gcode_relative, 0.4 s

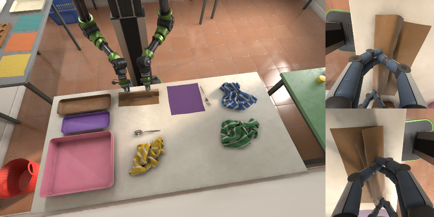R 359 -85 45, 0 0 -100, -100 0 0, 0, tips 0 -3 145, 12 2 146, -12 2 146. L 365 77 44, 0 0 -100, 100 0 0, 0, tips 0 2 145, 12 -3 147, -12 -3 146. Base. Camera 1044 117 1057, -44 5 -90, 13 99 -1

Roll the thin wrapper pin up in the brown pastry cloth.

T1 G91 G1 X-9.9 Y-0.1 Z-1.1 A0.0 B0.0 C0.0 S0.2
T1 M100 (thumb) 0.0 -11.2 6.2
T1 M100 (index) 0.0 9.1 4.6
T1 M100 (middle) 0.0 10.7 4.1
T2 G91 G1 X-9.6 Y-0.5 Z-0.7
T2 M100 (thumb) 0.0 14.7 7.1
T2 M100 (index) 0.0 -10.4 4.3
T2 M100 (middle) 0.0 -10.8 4.8
